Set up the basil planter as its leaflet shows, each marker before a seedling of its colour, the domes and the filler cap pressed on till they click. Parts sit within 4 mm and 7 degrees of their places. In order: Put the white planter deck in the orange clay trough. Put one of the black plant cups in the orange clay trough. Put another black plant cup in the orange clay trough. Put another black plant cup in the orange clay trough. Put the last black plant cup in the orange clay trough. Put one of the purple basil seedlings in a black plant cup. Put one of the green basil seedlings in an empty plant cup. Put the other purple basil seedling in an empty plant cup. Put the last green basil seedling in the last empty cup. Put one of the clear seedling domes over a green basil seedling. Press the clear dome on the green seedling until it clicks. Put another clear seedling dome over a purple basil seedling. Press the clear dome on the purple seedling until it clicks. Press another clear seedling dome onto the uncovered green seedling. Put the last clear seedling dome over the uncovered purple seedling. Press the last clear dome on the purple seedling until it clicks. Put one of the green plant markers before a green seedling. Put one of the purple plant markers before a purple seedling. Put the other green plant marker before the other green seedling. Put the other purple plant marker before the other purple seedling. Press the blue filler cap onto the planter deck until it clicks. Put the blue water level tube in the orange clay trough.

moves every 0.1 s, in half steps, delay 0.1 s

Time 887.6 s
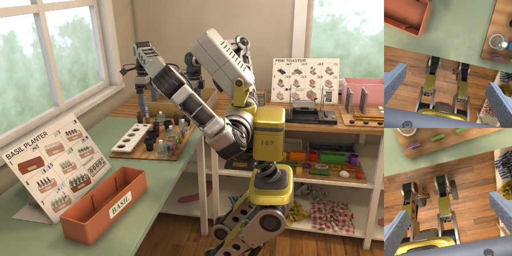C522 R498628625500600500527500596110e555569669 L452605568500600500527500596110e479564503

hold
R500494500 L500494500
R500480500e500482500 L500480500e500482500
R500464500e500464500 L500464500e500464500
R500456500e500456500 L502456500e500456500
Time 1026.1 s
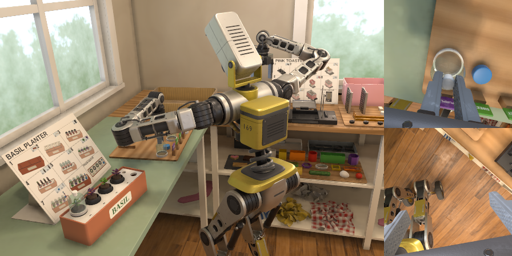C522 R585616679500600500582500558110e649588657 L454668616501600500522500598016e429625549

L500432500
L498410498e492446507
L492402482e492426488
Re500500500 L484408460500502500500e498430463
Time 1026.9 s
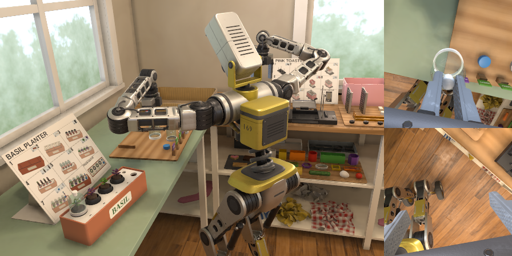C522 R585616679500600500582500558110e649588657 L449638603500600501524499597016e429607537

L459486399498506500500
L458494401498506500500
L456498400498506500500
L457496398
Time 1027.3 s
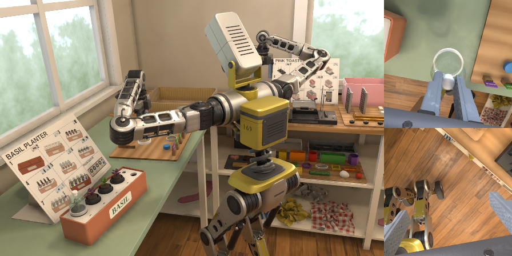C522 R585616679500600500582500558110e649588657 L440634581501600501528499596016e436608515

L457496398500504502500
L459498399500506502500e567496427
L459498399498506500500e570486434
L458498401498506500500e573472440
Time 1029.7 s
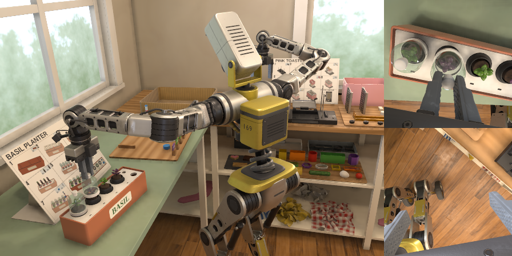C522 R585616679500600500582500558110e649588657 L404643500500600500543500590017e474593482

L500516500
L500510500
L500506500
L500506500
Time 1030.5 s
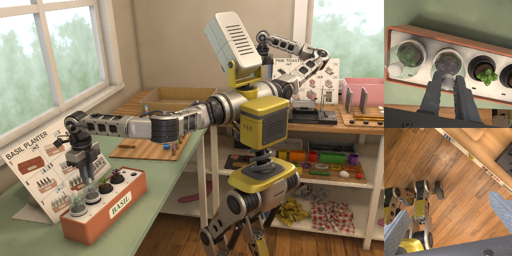C522 R585616679500600500582500558110e649588657 L404647499500600500543500590017e474594482

L500502500
hold
hold
hold
L500500500500500500510
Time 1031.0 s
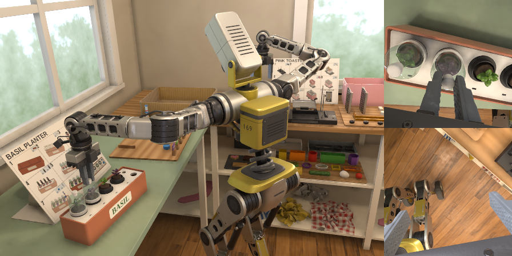C522 R585616679500600500582500558110e649588657 L404647499500600500543500590017e474594482

L500500500500500500507
hold
hold
L500506500
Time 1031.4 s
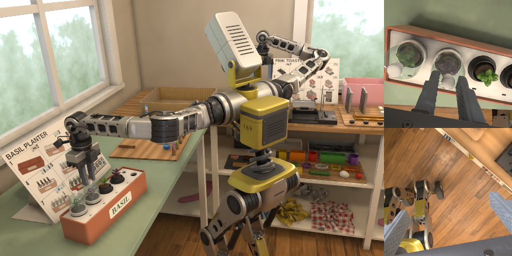C522 R585616679500600500582500558110e649588657 L404647499500600500543500590024e474594482

L502516500
L502524500
L502524500
L502526500
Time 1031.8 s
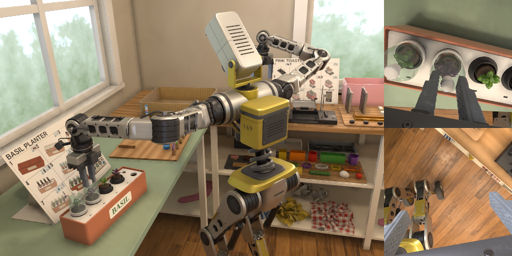C522 R586616679500600500582500558110e649588657 L404649500499600500543500590025e474594482

L500526500
hold
hold
L502508500
L502486500501500496507
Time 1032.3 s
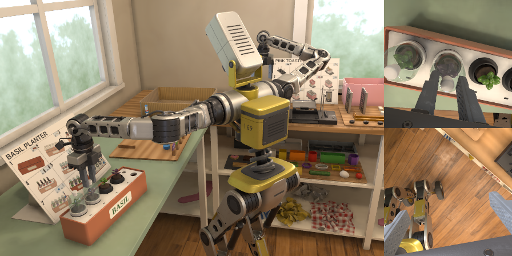C522 R586616679500600500582500558110e649588657 L404650500498600499543501590025e475595482

L505448507
L510416521502500498510
L519426553500498500500
L529456582500496500500
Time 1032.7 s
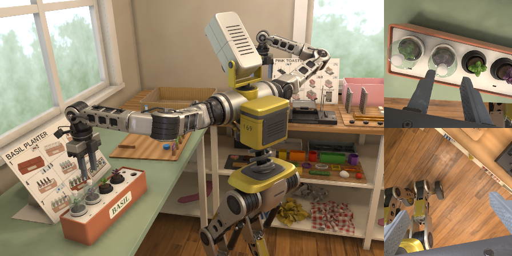C522 R585616679500600500582500558110e649588657 L405640502500600500543500590036e475592482

L536484598500496500500
L537502602500496498500
L538512605502496498500
L538516605502496500500
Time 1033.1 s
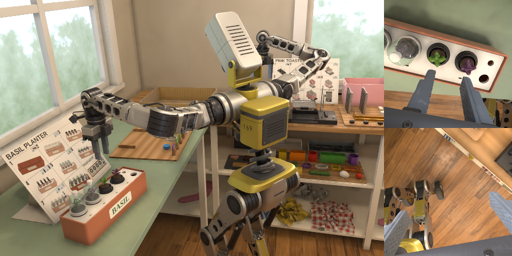C522 R585616679500600500582500558110e649588657 L414635524500600500540500592036e473590484

L538516605500496500500e459510518
L536518604500496498500
L536518604502496498500
L538516605502496500500
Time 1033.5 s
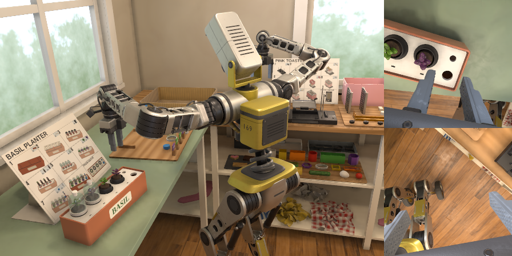C522 R585616679500600500582500558110e649588657 L422638546500600499537501593036e465591487

L538516605502496500500
L536518604500496498500
L537518602500496498500
L537518602502496500500
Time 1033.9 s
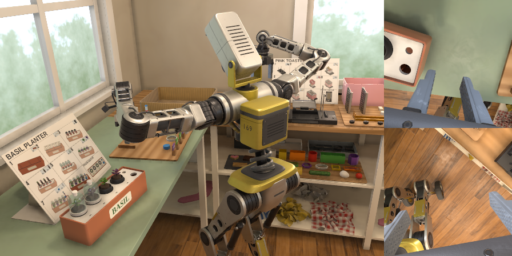C522 R585616679500600500582500558110e649588657 L430642569500600499534500594036e449598498

L537516602502496500500e424598612
L536516604500496500500e439584628
L538516605500496500500e456552625
L540518605500496500500e469522612
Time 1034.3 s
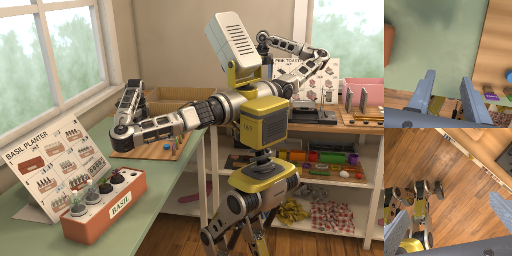C522 R585616679500600500582500558110e649588657 L439645591500600500531500595036e433618522

L538518605502496500500e480502608
L538516605502496500500e487488597
L537518602500496498500e493474595
L537518602500496498500e500470592
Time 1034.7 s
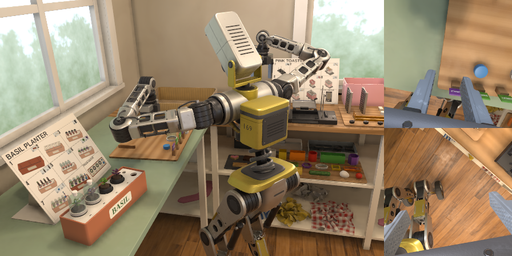C522 R585616679500600500582500558110e649588657 L447649614500600500528501596036e428619547

L537516602502496500500e508466594
L537516602502496500500e516480594
L537520602502496500500e527498600
L537524602502496498500e533506593
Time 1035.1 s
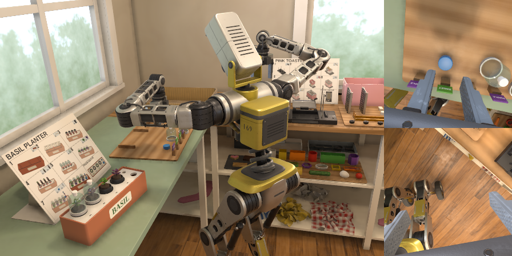C522 R585616679500600500582500558110e649588657 L455652636499600499525501597036e430613568

L537528600502496498500
L533528593
L524530569502498498500
L514528540
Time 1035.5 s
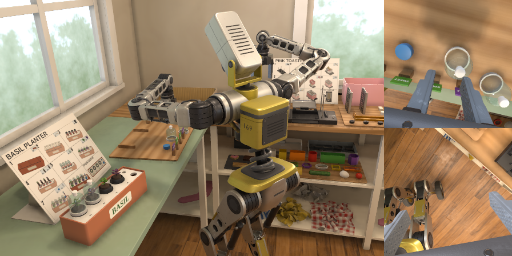C522 R585616679500600500582500558110e649588657 L463658657499600499522501597036e439614588

L505518515
hold
hold
L500500500500500500500
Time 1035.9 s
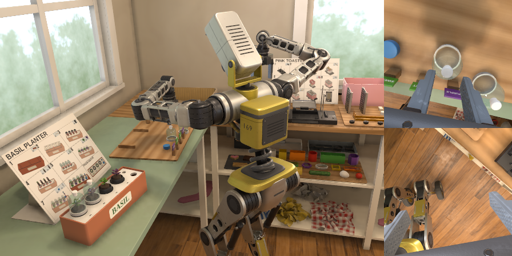C522 R585616679500600500582500558110e649588657 L464661660500600500522500598036e442616592

hold
L500502500
L498514500
L496526499
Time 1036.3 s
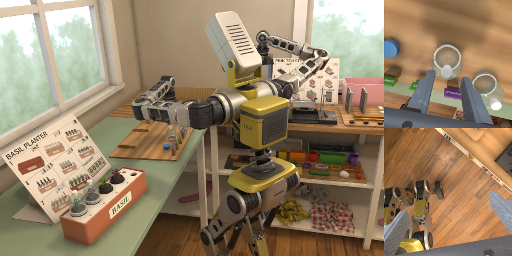C522 R585616679500600500582500558110e649588657 L464661660500600500522500598036e442616592

L497532497
L498530498
L500518500
L500506500
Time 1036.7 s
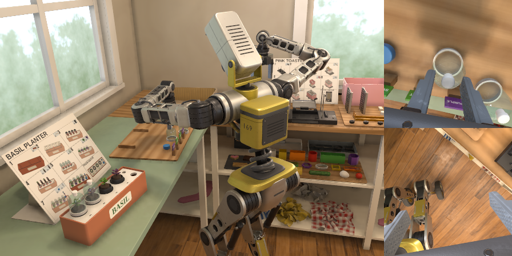C522 R585616679500600500582500558110e649588657 L464668660500600500522500598036e442619591

hold
L500500500
L500500500500500500464
hold
hold
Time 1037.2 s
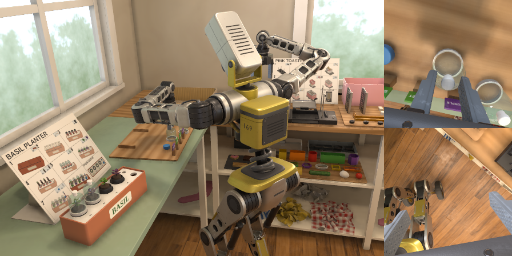C522 R585616679500600500582500558110e649588657 L464668660500600500522500598017e442620591

hold
L500498500
L497486495
L493470484
L484462453500502500500
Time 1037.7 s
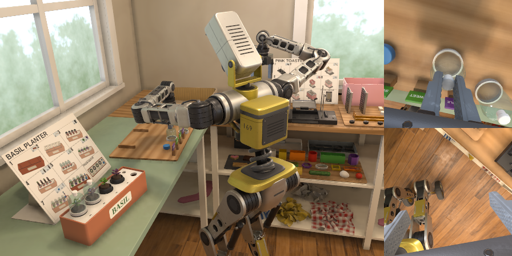C522 R585616679500600500582500558110e649588657 L464667659500600500522500598016e441619591

L474460425500504500500e461480436
L467462407498504500500e457480417
L467468400498504500500
L465472400498504500500
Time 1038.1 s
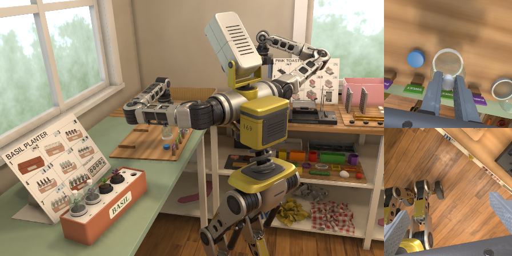C522 R585616679500600500582500558110e649588657 L458659645500600500524500597016e434615578

L465474398498504500500
L465474398498504498500
L465476398498504500500
L463478398498506500500
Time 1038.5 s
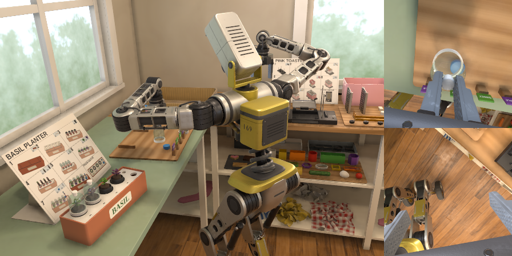C522 R585616679500600500582500558110e649588657 L451653623500600500527500596016e428614557

L463476398
L465476398498504500500
L465476398498504500500
L465476398498504500500
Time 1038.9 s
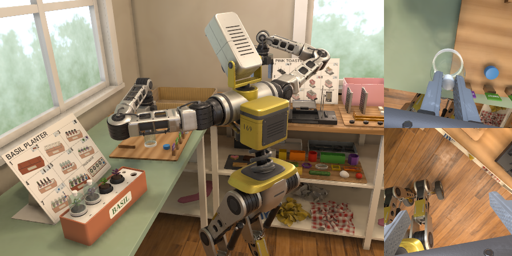C522 R585616679500600500582500558110e649588657 L443647601500600500530500595016e429612533

L465476398500504500500
L465476400500506500500
L465476400
L465476400498504500500
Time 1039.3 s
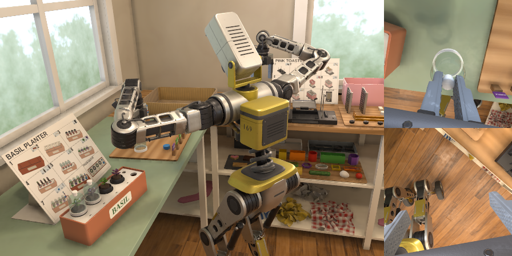C522 R585616679500600500582500558110e649588657 L436643582500600500533500594016e438609511

L465476398498504500500
L463476398500504500500
L465476400500504500500e561488446
L465476400498506500500e564470451
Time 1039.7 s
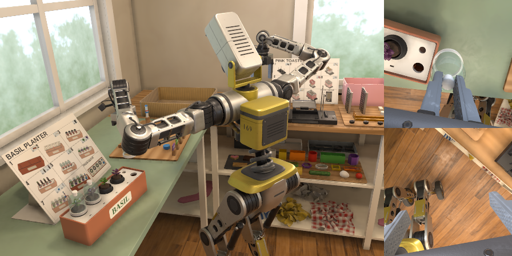C522 R585616679500600500582500558110e649588657 L427637557500600500537500593016e452608494

L465478400e564456459
L465480400500504502500e569448464
L465484398500506502500e565442475
L465496400e556440486
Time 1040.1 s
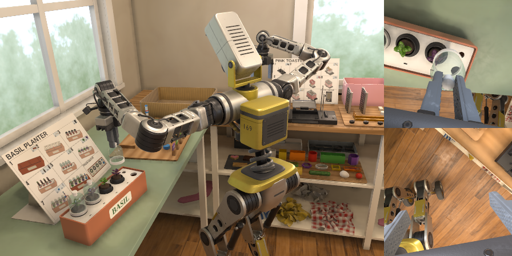C522 R585616679500600500582500558110e649588657 L419632535501600500540499592016e466599485

L467508409498504500500e541456493
L477520436e524482495
L489526467500502502500
L494518489
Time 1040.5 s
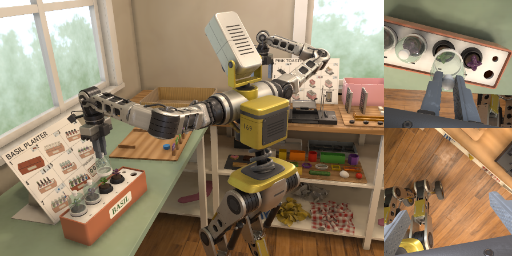C522 R585616679500600500582500558110e649588657 L413632518501600500542500591016e475590483

L498506498
hold
hold
L499510504500500500509
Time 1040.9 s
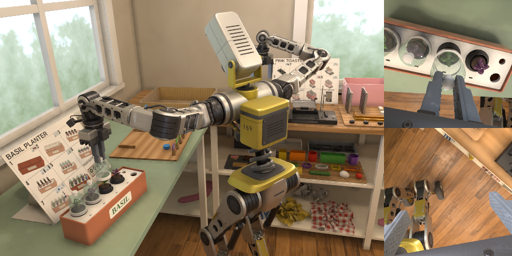C522 R585616679500600500582500558110e649588657 L412636515500600500543500590016e475591482

L499520504
L500532502500500500509
L500540502500500500509
L500536500
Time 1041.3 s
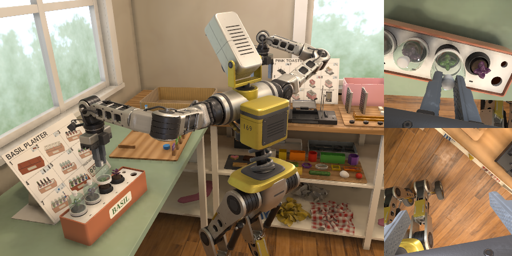C522 R585616679500600500582500558110e649588657 L412641516500600500543500590017e475592482

L500526500500500500509
L500516500
L500508500
L500506500
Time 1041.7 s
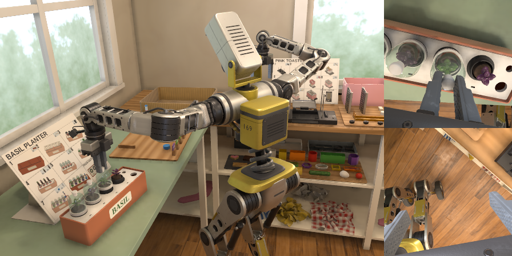C522 R585616679500600500582500558110e649588657 L412646516500600500543500590017e475593482

L500506500
hold
L498502500
L500502500
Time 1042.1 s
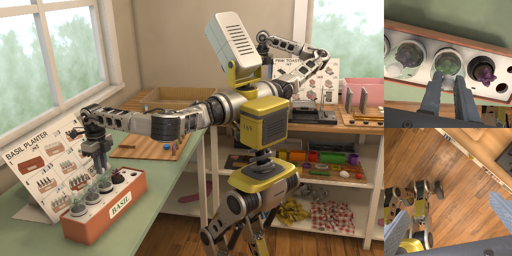C522 R585616679500600500582500558110e649588657 L412647516500600500543500590017e475593482

L500502500
hold
hold
L500502500
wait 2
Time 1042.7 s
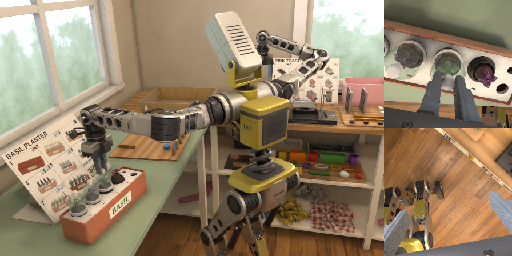C522 R585616679500600500582500558110e649588657 L412647516500600500543500590017e475593482

hold
L500500500500500500510
L500500500500500500507
hold
hold
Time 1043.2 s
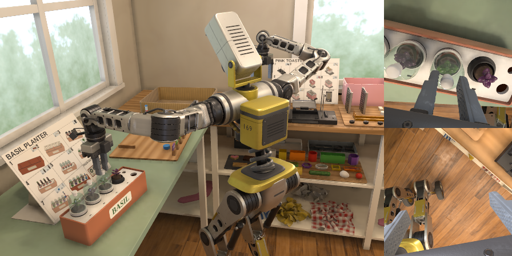C522 R585616679500600500582500558110e649588657 L412648516500600500543500590024e475593482

L500506500
L502516498
L502522498
L502522500
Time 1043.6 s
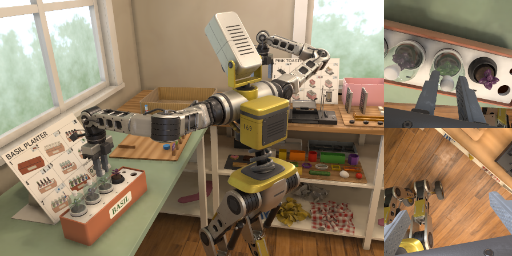C522 R585616679500600500582500558110e649588657 L412649516500600500543500590024e475593482

L502526500
L502526500
hold
hold
L502508500
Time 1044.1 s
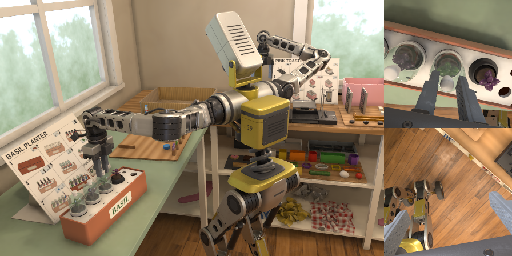C522 R586616679500600500582500558110e649588657 L412650516498600499543502590024e476593482

L502488500503500495509
L502448500503500497500
L504414509500500500512
L518432541500498500500
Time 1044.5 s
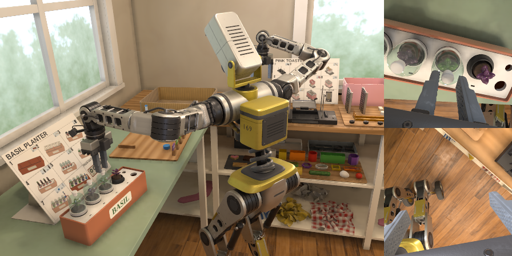C522 R585616679500600500582500558110e649588657 L412645516500600500543500590024e476592482

L530468576
L536494596500498498500e473502510
L539508601500496498500e464508513
L541514601500496500500
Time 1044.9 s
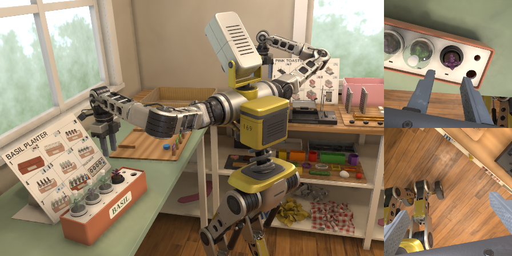C522 R585616679500600500582500558110e649588657 L419636532500600500541500591036e472590484

L541514601500496500500
L539514601502496500500
L539514601502496498500
L539514601502496498500
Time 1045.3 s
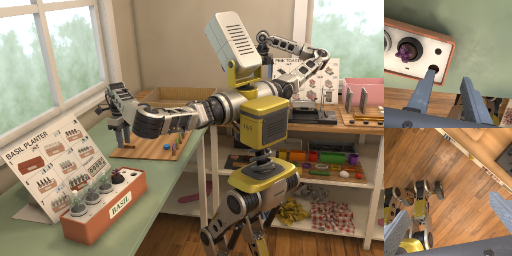C522 R585616679500600500582500558110e649588657 L427639551500600499538501592036e462592489

L539516601500496500500
L539516601500496500500
L539514601
L541514601502496498500e423602624
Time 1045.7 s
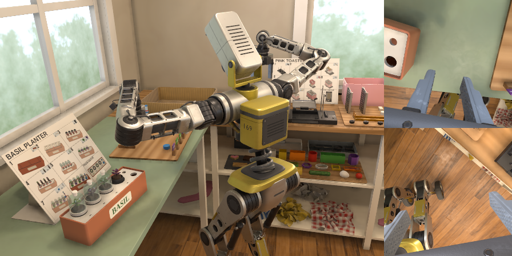C522 R585616679500600500582500558110e649588657 L436642576500600499536501593036e443603504

L541514601502494498500e443578627
L541514603500496500500e459540622
L541514601500496500500e473510615
L541514601e483492607
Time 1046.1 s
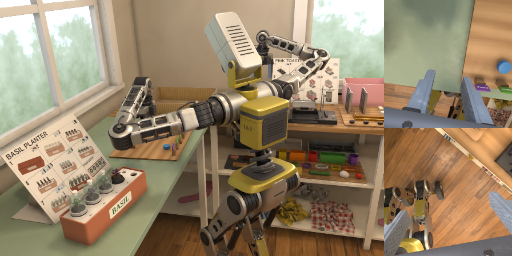C522 R585616679500600500582500558110e649588657 L446645598500600500533500595036e430620531

L539514601502498500500e490482600
L539514601502496500500e497472598
L541514601e504464595
L539514601500496498500e510462592
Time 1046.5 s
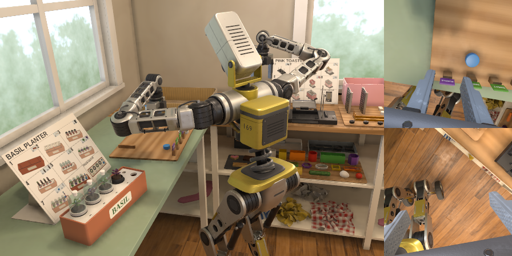C522 R585616679500600500582500558110e649588657 L454648620500600499530501595036e428616554

L539516601502496498500e520474597
L539516601502496500500
L539516601502496500500
L539514601502496498500
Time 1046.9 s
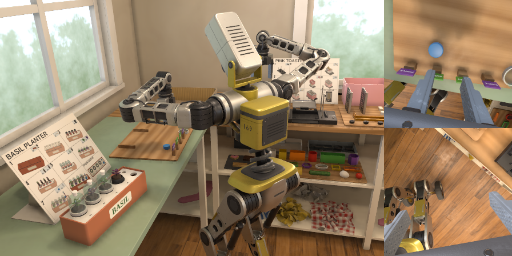C522 R585616679500600500582500558110e649588657 L463651641500600499527501596036e432611575

L539516601502496498500
L539518601502496498500
L539520601
L538526598502496498500
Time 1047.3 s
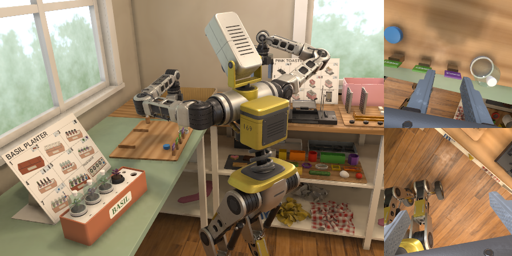C522 R585616679500600500582500558110e649588657 L472654663500600500524500597036e444611595

L536528590
L525530565
L514526538
L502518517502498500500
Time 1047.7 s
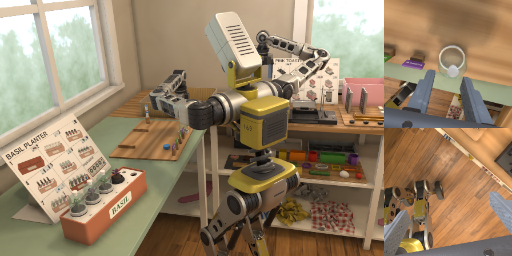C522 R585616679500600500582500558110e649588657 L479660679500600500522500597036e459612610

hold
hold
hold
L500514500500502498500e497500497
L500528500
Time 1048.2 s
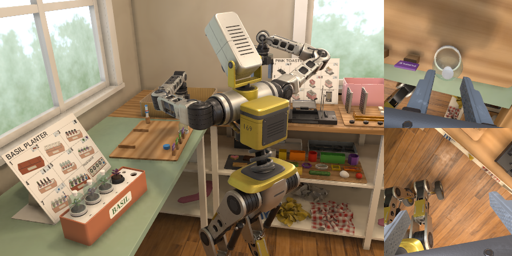C522 R585616679500600500582500558110e649588657 L479661681500600500522500598036e461613611

L500532500
L500530500
L500518500
L500506500
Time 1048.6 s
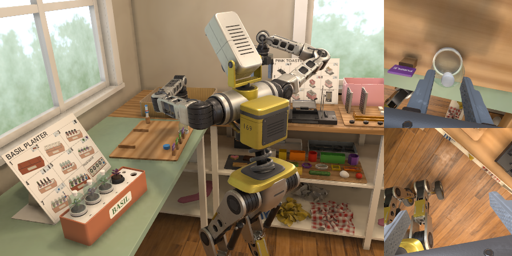C522 R585616679500600500582500558110e649588657 L479667681501600500522500597036e461616611

hold
hold
L500500500498500500464
hold
hold
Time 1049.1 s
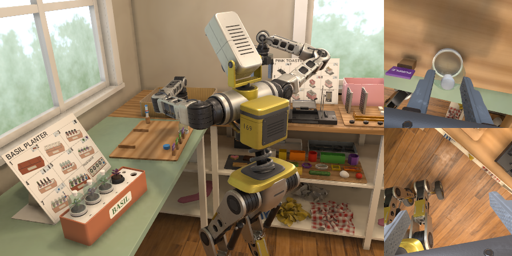C522 R585616679500600500582500558110e649588657 L479668681501600500522500597035e461616611

hold
L500490500
L500474500
L499448496
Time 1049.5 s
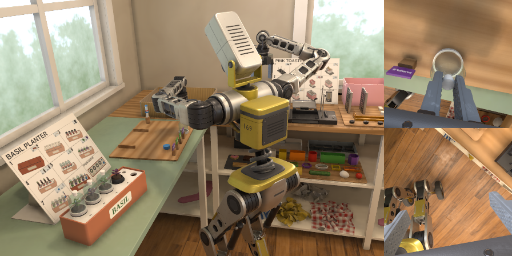C522 R585616679500600500582500558110e649588657 L479667681501600499522500597016e461616611

L496420491
L488414469
L475434435498502500500e444470457
L464458410498504500500
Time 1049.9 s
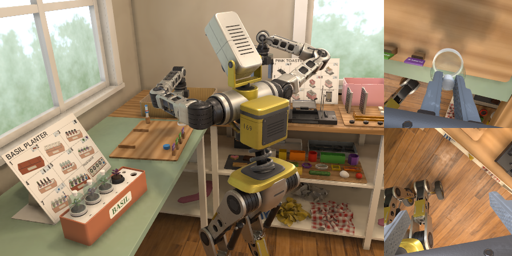C522 R585616679500600500582500558110e649588657 L478652678500600500523500597016e458609609

L458476401498504500500
L459488397498504500500e428486410
L460492395498504500500e434482401
L460490393498504500500
